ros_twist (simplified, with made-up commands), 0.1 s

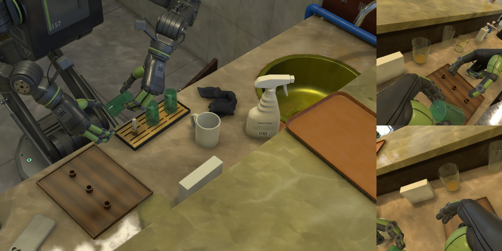R 533 -209 206, 6 78 -62, 88 -34 -34, 71, tips 15 4 125, 23 89 126, 6 89 125, -10 40 66, -21 39 60. L 515 -114 213, -47 -54 -70, -87 43 25, 33, tips 16 -23 124, 24 -71 125, 6 -72 125, -10 -43 55, -22 -42 51. Base. Camera 1336 -747 1153, -48 51 -71, 71 70 2

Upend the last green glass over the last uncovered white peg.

right_twist: {linear: {x: 0.002, y: 0.029, z: -0.011}, angular: {x: -0.20, y: -0.08, z: 0.13}}
right_gripper: {position: 0.071}
right_thumb: {thumb_x: 0.000, thumb_y: 0.000, thumb_z: 0.000}
right_index: {index_x: 0.000, index_y: 0.000, index_z: 0.000}
right_middle: {middle_x: 0.000, middle_y: 0.000, middle_z: 0.000}
right_ring: {ring_x: 0.000, ring_y: 0.000, ring_z: 0.000}
right_little: {little_x: 0.000, little_y: 0.000, little_z: 0.000}
left_twist: {linear: {x: -0.021, y: 0.040, z: -0.029}, angular: {x: 0.36, y: -0.52, z: -0.32}}
left_gripper: {position: 0.018}
left_thumb: {thumb_x: 0.000, thumb_y: 0.000, thumb_z: 0.000}
left_index: {index_x: 0.000, index_y: 0.000, index_z: 0.000}
left_middle: {middle_x: 0.000, middle_y: 0.000, middle_z: 0.000}
left_ring: {ring_x: 0.000, ring_y: 0.000, ring_z: 0.000}
left_little: {little_x: 0.000, little_y: 0.000, little_z: 0.000}
cmd_vel: {linear: {x: 0.000, y: 0.000}, angular: {z: 0.00}}
